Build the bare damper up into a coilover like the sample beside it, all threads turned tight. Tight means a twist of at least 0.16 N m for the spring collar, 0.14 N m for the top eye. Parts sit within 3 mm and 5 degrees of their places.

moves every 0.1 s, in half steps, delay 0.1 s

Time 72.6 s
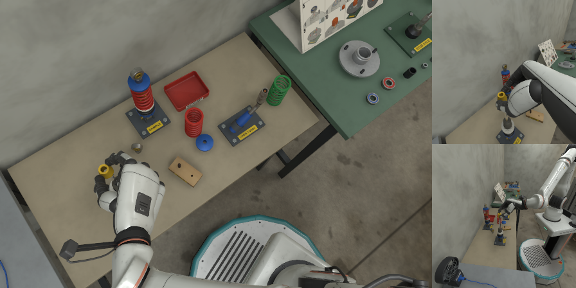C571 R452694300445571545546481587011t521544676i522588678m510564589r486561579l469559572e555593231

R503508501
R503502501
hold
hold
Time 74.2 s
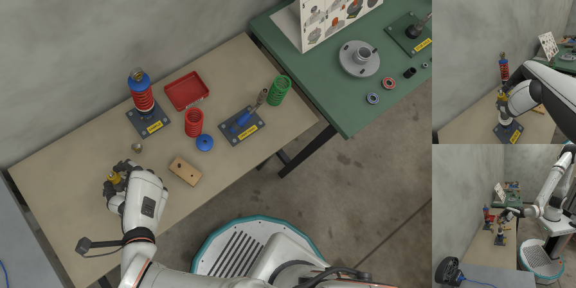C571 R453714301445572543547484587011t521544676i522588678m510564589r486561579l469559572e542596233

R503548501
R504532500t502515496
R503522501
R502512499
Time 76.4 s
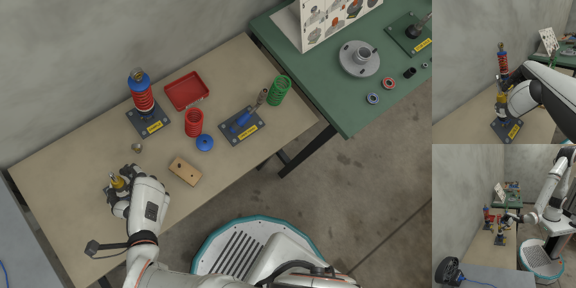C571 R454724300445572543547484587023t522536677i522598678m509562600r486557589l470555581e531600234

R542464480500504500500t500498500m500500503r500500503
R549478488499510503500t500495500i500504500m500500503r500500503l500500502
R556502500499520503500t500490500i500509500m500500503
R562528517497528503500t500487500i500513500
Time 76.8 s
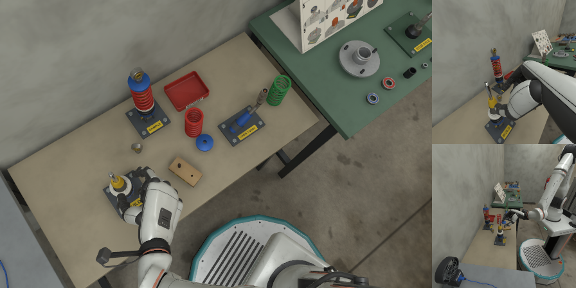C571 R464718296447571546552485584029t521531677i521602678m509562604r486557593l469555584e542596232

R564548534497532503500
R566560548497534503500
R564562553497532503500
R561562557498528505500
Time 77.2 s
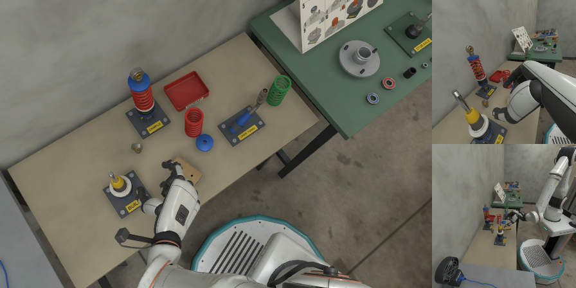C571 R478729305457571556571488570046t521520677i521613678m509562605r486557593l469555584e534598234

R560558559498524505500
R561554563498520505500
R563550567498516505500
R564542571498512505500
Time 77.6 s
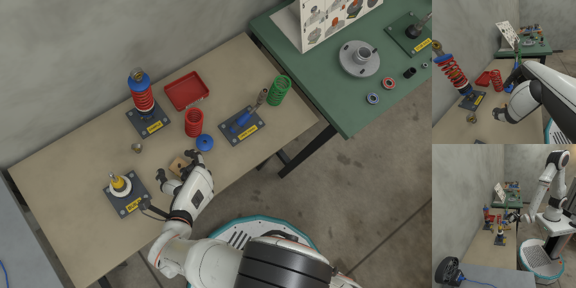C571 R491741319463570561581493558046t521520677i521613678m509562605r486557593l469555584e524605244

R567536576499506507500
R565528577499498507500
R560520577500490504500
R547514565500488504500
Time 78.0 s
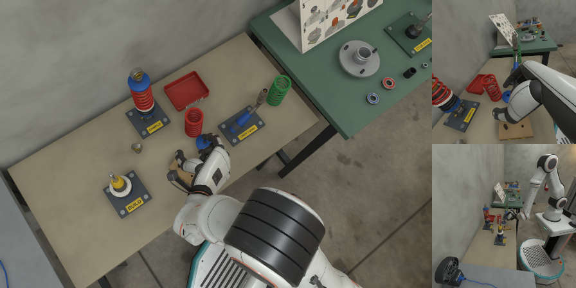C571 R504749335460569560582498557046t521520677i521613678m509562605r486557593l469555584e524609258

R526510546499492503500
R511506526500494500500
R504502514
hold
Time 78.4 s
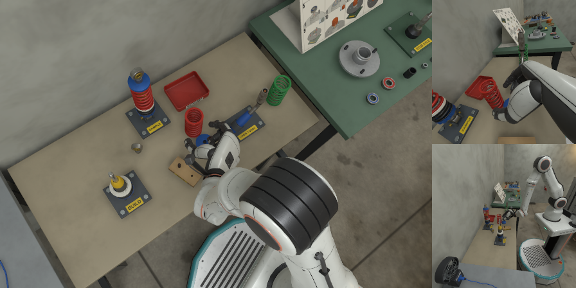C571 R509752344455569557578500562046t521520677i521613678m509562605r486557593l469555584e529610268

R501498502
hold
R500500500
hold
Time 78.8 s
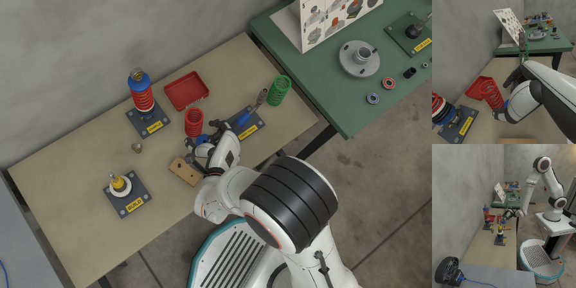C571 R509752345455569557578500562046t521520677i521613678m509562605r486557593l469555584e529611268

hold
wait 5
R499512507
R495526519
R489536531
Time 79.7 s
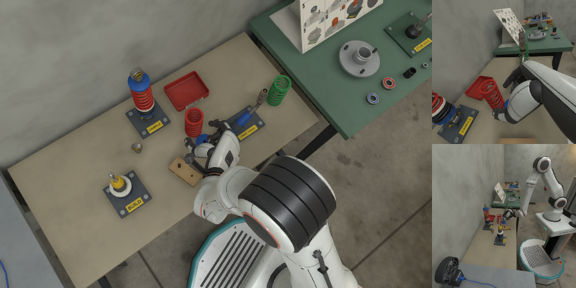C571 R508753345455569557578500562046t521520677i521613678m509562605r486557593l469555584e528612270

R484538533
R482534529
R485524521
R489516515
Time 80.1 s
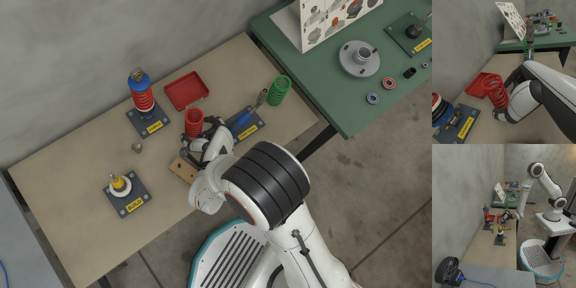C571 R505761352455568557578500562046t521520677i521613678m509562605r486557593l469555584e524620277

R491514510
R494508507
hold
hold
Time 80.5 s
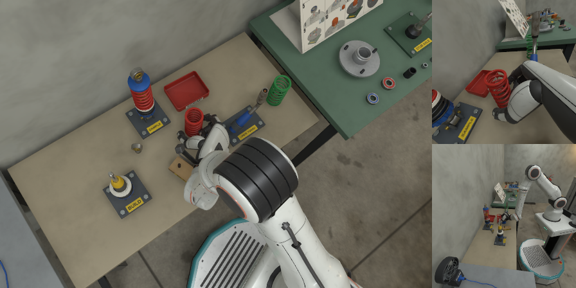C571 R503765355455569557578500562046t521520677i521613678m509562605r486557593l469555584e522623279

Rt500505500i500497500
Rt500511500i500492500
Rt500513500i500488500
Rt500501500i500497500
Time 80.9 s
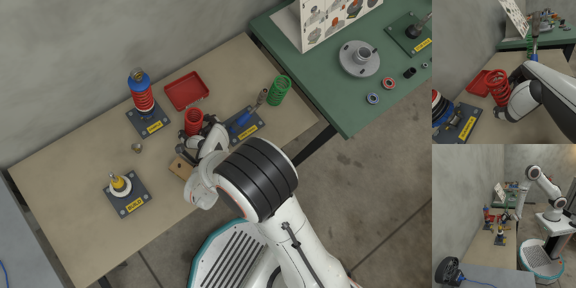C571 R503764355455569557578500562036t521527677i521608678m509562605r486557593l469555584e522623279

Rt500506499i500492499m500500498r500500499l501500499
Rt501517496i502483496m500500496r500500496l501501497
Rt502530493i503471493m500500495l501501496
Rt502530493i503473493m500500495r500500496l501501496
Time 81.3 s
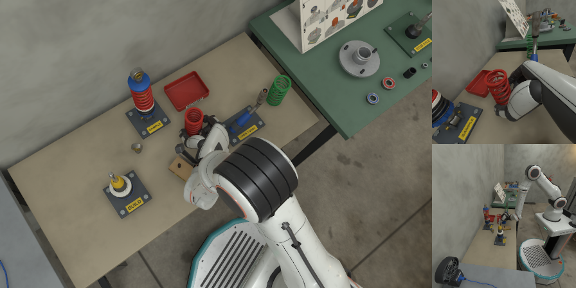C571 R502764355455569557578500562028t521532676i522601678m509562602r486557591l470556582e522623279

Ri503473493m500500495r500500496l501501496
Rm500500496r500500496
Rm500500496r500501496l500501497
Rm500500496r500501496l500501497
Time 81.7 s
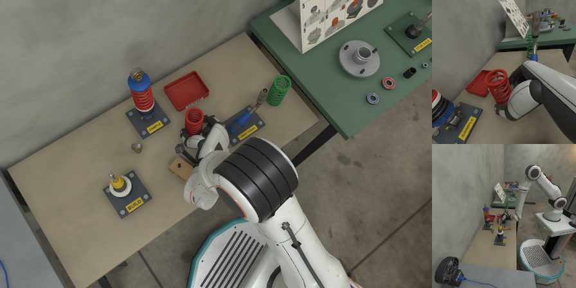C571 R503764355455569557578500562027t521533676i522601677m509562597r486557586l470557578e522623279

hold
R502494499t502527493i503475494m500500496r499501496l500501497
R501476497
R498454496t503526493i503476494m500501497r499501497l500501498
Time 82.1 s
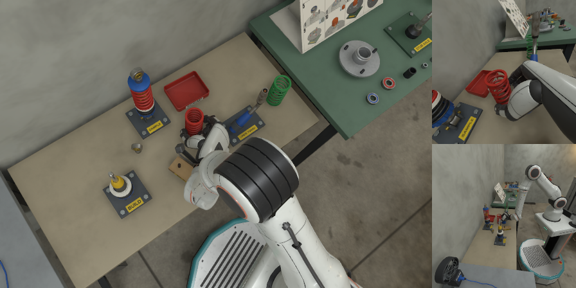C571 R503764355455569557578500562027t520533676i521601677m509562592r486558582l470558574e522623279

R488432488500494500500t504525494m500502498r500502498
R477416477500490500500
R470408469500490500500i503477494r500502499
R464406465502488499500
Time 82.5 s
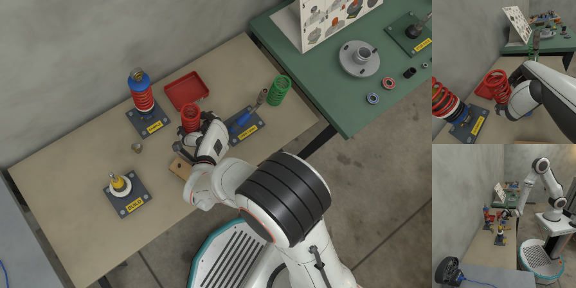C571 R499749351453569555576500565028t520533676i521601677m509564589r486560580l469559573e528612270

R462408462502488499500
R461410460500488500500
R461412458501490502500
R458412457501490502500
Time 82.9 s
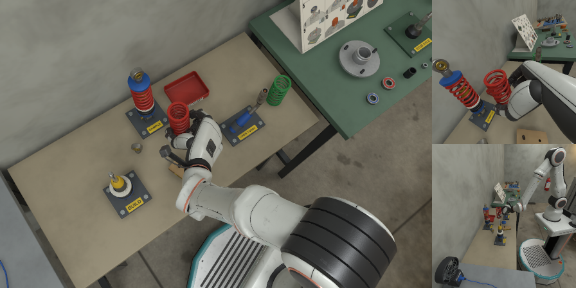C571 R491729343449569552570499571028t520533676i521601677m509564589r486561579l469559573e539600253

R456414453500490500500
R456416451500490500500
R453418450500492500500
R451420447500492500500
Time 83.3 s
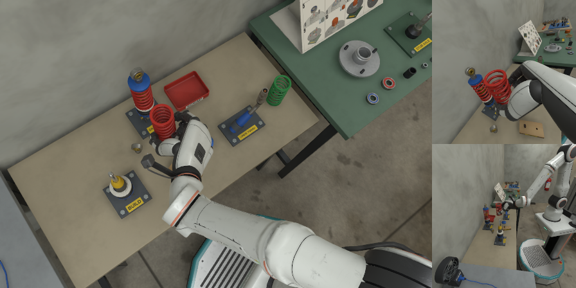C571 R481711332446569549566499575028t520533676i521601677m509564589r486561579l469559573e552594239

R449426446498492501500
R447430442498492501500
R444436439500492500500
R440442434
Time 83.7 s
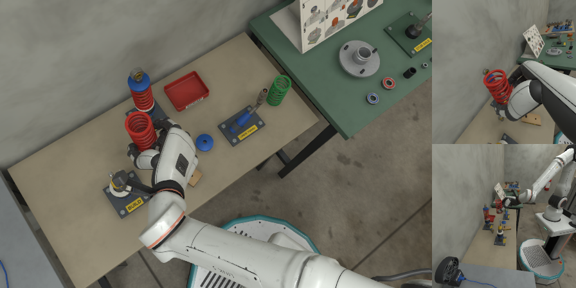C571 R470696320444569546563499578028t520533676i521601677m509564589r486561579l469559573e562592231

R438456431498494501500
R437470429
R448494439
R458518452
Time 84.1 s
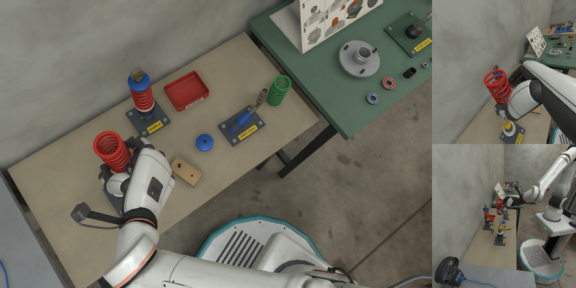C571 R457688305443569545561498580028t520533676i521601677m509564589r486561579l469559573e563592230

R477542475
R493558494
R501568502
R503572501501498502500t505525494i503478495
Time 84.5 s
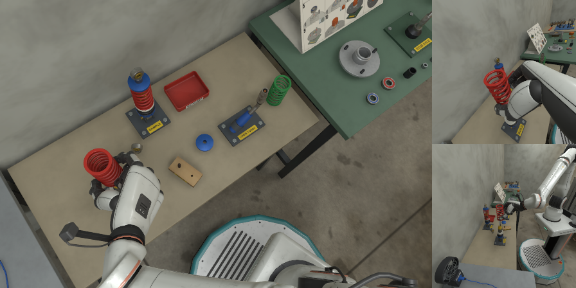C571 R452698300443569544560499580028t520533676i521601677m509564589r486561579l469559573e553593231

R504558498
R504540498
R504518500
R503504501
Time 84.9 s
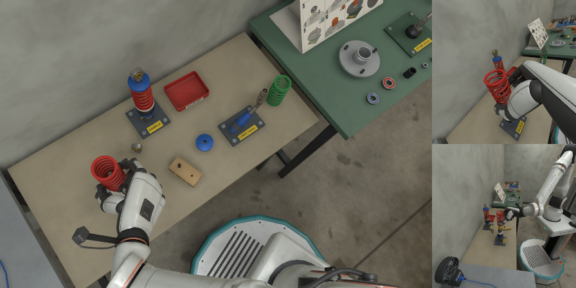C571 R452710300442569544560498580028t522533676i521601677m509564589r486561579l469559573e544595233

Rt501522494
Rt502520495i503481496
Rt501519496i503482496
Rt502518496
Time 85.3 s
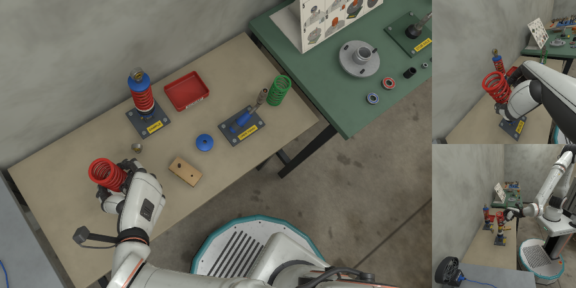C571 R452710300442569544560499580025t522536676i521600677m509564589r486561579l469559573e543595233

Rt501517496i502482496
Rt502516496i502483496
R502498499498500501500i502484497
R503498501498500505500t501515497
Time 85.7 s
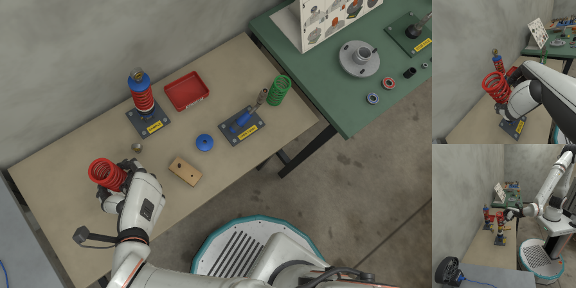C571 R452710300442569544560499580025t522535676i521600677m509564589r486561579l469559573e543595233

R503498501497500508500
R503500501496500510500
R501500502496500510500i502485497
R502502504495500509500t502514497
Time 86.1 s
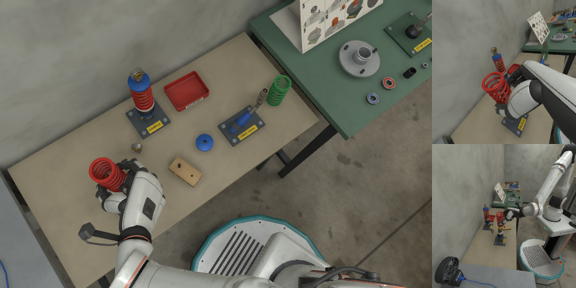C571 R452711300438566542560505580025t521535676i521600678m509564589r486561579l469559573e544595233

R503512503496500506500i502486497
R503526501499500503500t502513497
R502544499
R502558499
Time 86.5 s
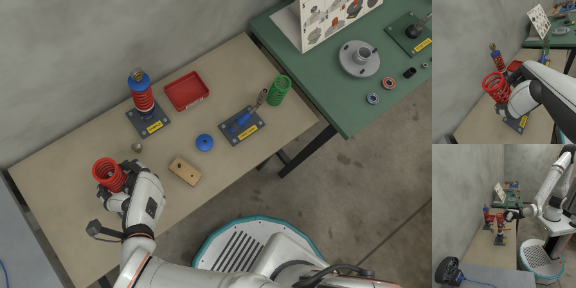C571 R452715301436565541559509580025t521535676i521600678m509564589r486561579l469559573e543596234

R503562501t502514497
R503554501t502515497i502485497
R504538498i502484497
R504526498
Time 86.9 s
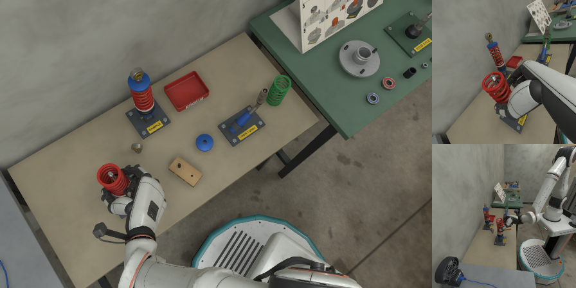C571 R452728301436565541559508580025t522535676i522600678m509564589r486561579l469559573e531600236

R504514498
R504510500i501485497
R503510501
hold
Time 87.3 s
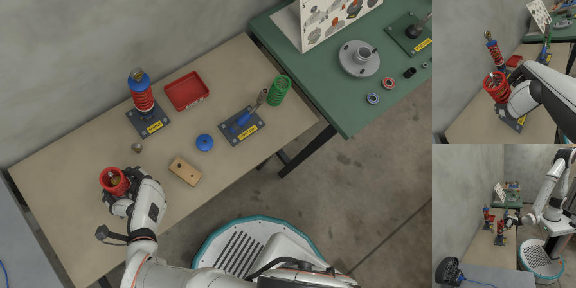C571 R452730300435564542559508580026t523535676i523599678m509564589r486561579l469559573e528601236

hold
R503502501
R503494501
R502492504494500500500
R500492506494500500500
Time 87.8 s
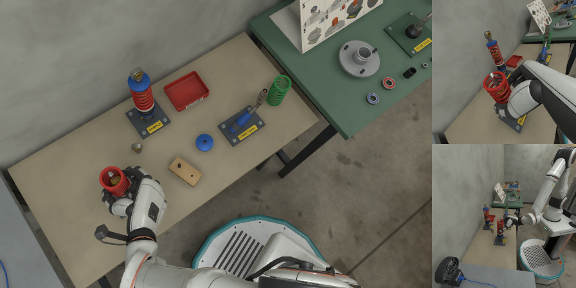C571 R452730301436564541559508580025t523535676i522600678m509564589r486561579l469559573e528601236

R500492506496500500500
hold
R502496499t501513497i502487497
hold
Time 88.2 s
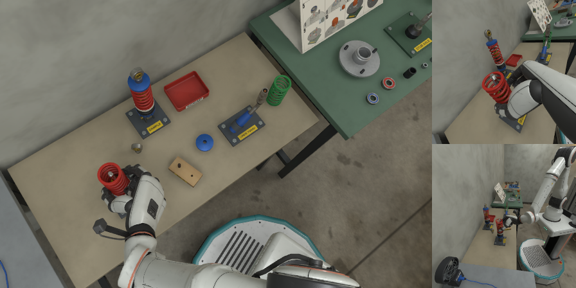C571 R451729301436566539559510580025t522535676i521600678m509564589r486561579l469559573e530600237

hold
hold
Rt502515497i502485497
Rt502516497i502484497
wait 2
Rt502514497i502485497
hold
R505498502t502512497i502487497
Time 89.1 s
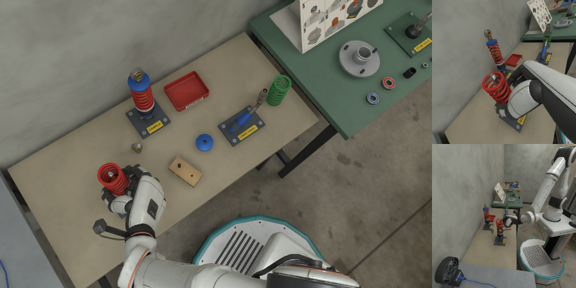C571 R451729301436566539559510580025t521535676i521600678m509564589r486561579l469559573e530600236

hold
Rt502511498
Rt502514497i502485497
Rt502518496i502482496
Ri502481496
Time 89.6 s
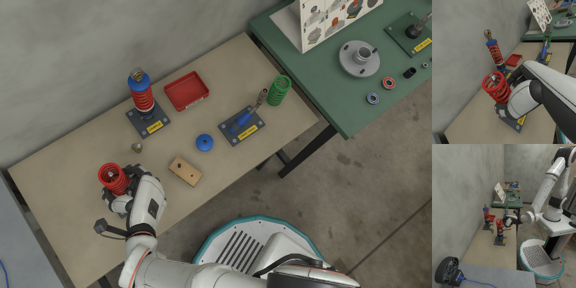C571 R451729302436566539559510580025t522535676i522600678m509564589r486561579l469559573e530600237

R504496498502500504500
R504496498505500507500i502482496
R504500498
R502502499t502516496i502484496
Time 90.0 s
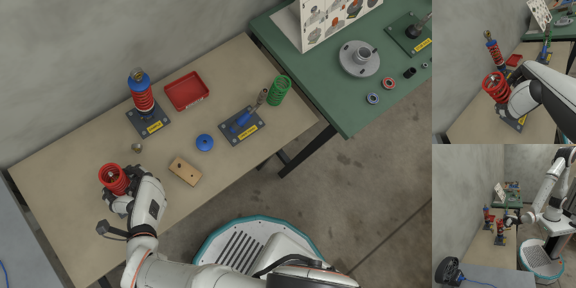C571 R452729301434564540559510580025t522535676i521600678m509564589r486561579l469559573e530600236

R503504501
R503504501
R504506498
R504504498t502517496i502482496
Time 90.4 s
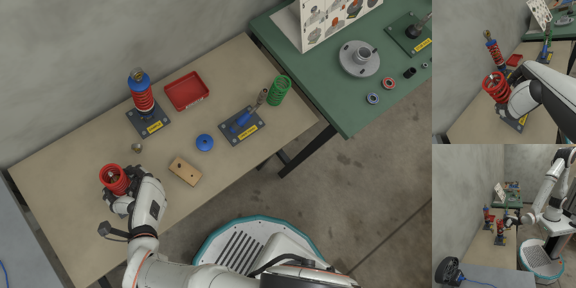C571 R452730302434563541559510580025t522535676i521600677m509564589r486561579l469559573e528601237

R502502499t502518496
R503502501
Ri503482496
hold
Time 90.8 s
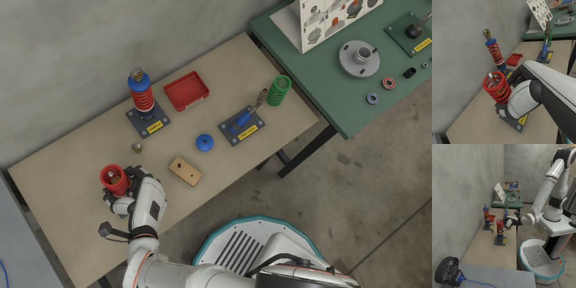C571 R451731301434563541559510580025t522535676i521600677m509564589r486561579l469559573e527602237

hold
Rt501513497i501487497
Rt500504499i500495499
Rt500499500i500501500
Rt500499500i500501500
Rt500499500i500502500
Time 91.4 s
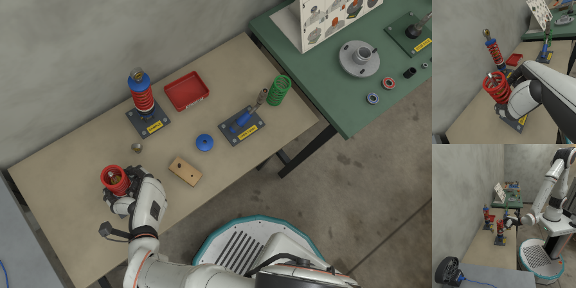C571 R452731301434563541559510580028t522533676i522601677m509564589r486561579l469559573e527602237

Rt500498500i500502500
Rt500494500i500506500m500499502r500499502l500499502
Rt500491500i500508500m500499508r500496504l500500504
Rt500493501m500497511r500497508l500499505
Ri500502501m500498511r500499506l502496506
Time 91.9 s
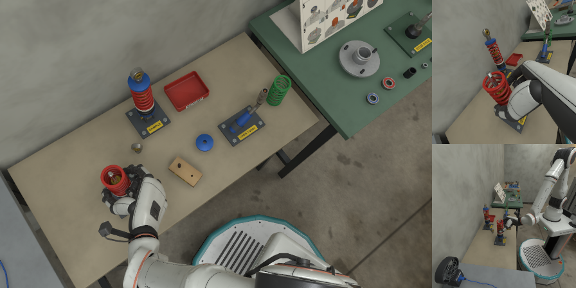C571 R452731301434563541559510580036t522528676i522607677m509563592r486559582l469559574e527602237

R504496498t500497501i500502501m500500508r500500504l501497507
R516486491t500496500i500503500r500500503
R530476483m500501503r500500503
R541470474500504500500r500500503l501500502
